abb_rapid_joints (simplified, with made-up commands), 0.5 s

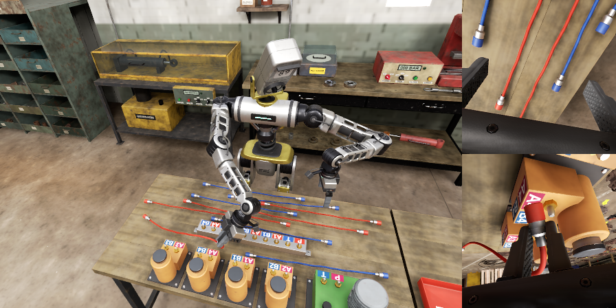R joints 86 -12 -122 39 -105 81 -66, 607 -67 934, 35 -52 -78, 83 56 0, 16. L joints 12 74 -14 135 78 -100 -31, 293 310 979, 0 0 -100, -98 -20 0, 110. Torso joints 470. Base. Camera 1146 199 1838, -74 -27 -62, -29 95 -6
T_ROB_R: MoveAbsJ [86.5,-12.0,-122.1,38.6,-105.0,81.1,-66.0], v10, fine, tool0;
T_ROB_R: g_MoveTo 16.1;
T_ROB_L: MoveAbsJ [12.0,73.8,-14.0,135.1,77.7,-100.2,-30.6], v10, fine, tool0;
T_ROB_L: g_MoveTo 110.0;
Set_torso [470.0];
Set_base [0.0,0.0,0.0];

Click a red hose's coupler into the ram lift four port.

T_ROB_R: MoveAbsJ [83.7,-8.2,-129.7,51.2,-135.7,79.2,-57.7], v150, fine, tool0;
T_ROB_R: g_MoveTo 0.0;
T_ROB_L: MoveAbsJ [12.2,73.8,-13.9,135.1,78.0,-100.4,-30.5], v10, fine, tool0;
Set_torso [468.5];
Set_base [-0.1,-0.1,0.0];
